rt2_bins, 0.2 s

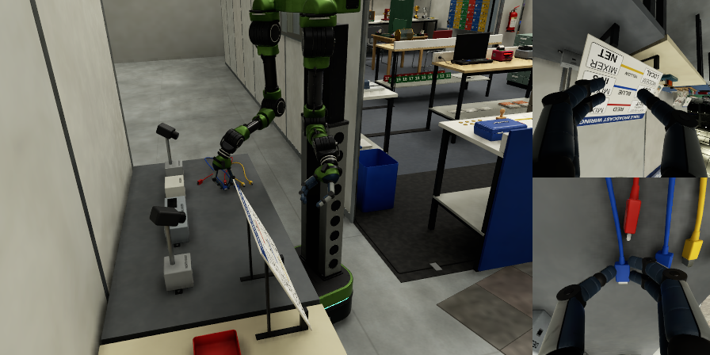R 410 -74 28, 3 14 -99, -98 18 0, 15, tips 0 -15 144, 12 18 147, -12 17 147. L 347 589 230, 76 31 -57, -37 93 0, 44, tips 0 31 145, 12 -30 146, -12 -30 147. Base. Camera 1042 1612 899, -41 -81 -42, -88 47 -3

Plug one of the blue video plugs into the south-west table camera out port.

0 127 128 136 128 128 128 254 128 129 128 128 127 127 128 127 127 128 128 128 128 128 128 166 128 128 128 128 128 128 128 128 128 128 128 128
